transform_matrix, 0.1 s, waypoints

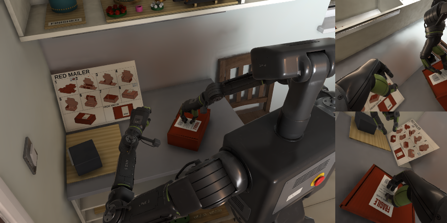R 555 -68 877, 3 1 -100, 79 61 3, 13, tips 17 34 124, 24 62 125, 6 62 125, -10 40 66, -21 39 59. L 592 120 972, 56 -52 -64, -47 44 -77, 10, tips 15 -29 125, 15 -65 126, 6 -44 74, -10 -40 66, -21 -39 60. Base. Camera -242 477 1794, 66 -36 -66, -50 -86 -3
right matrix: -0.608 0.793 0.028 0.555 0.794 0.608 0.015 -0.068 -0.005 0.032 -0.999 0.877; gripper: 0.013; thumb: 0.017 0.034 0.124; index: 0.024 0.062 0.125; middle: 0.006 0.062 0.125; ring: -0.010 0.040 0.066; little: -0.021 0.039 0.059
left matrix: -0.685 -0.465 0.560 0.592 -0.728 0.442 -0.524 0.120 -0.004 -0.767 -0.642 0.972; gripper: 0.010; thumb: 0.015 -0.029 0.125; index: 0.015 -0.065 0.126; middle: 0.006 -0.044 0.074; ring: -0.010 -0.040 0.066; little: -0.021 -0.039 0.060
base: 0.000 0.000 0.000

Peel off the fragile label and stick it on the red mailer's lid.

right matrix: -0.607 0.794 0.033 0.557 0.794 0.607 0.018 -0.065 -0.006 0.036 -0.999 0.874; gripper: 0.015; thumb: 0.016 0.032 0.124; middle: 0.006 0.063 0.125; ring: -0.010 0.041 0.065; little: -0.022 0.039 0.059
left matrix: -0.685 -0.465 0.561 0.591 -0.728 0.442 -0.524 0.120 -0.005 -0.767 -0.642 0.972; gripper: 0.011; index: 0.016 -0.065 0.125; middle: 0.006 -0.044 0.073; ring: -0.010 -0.040 0.065
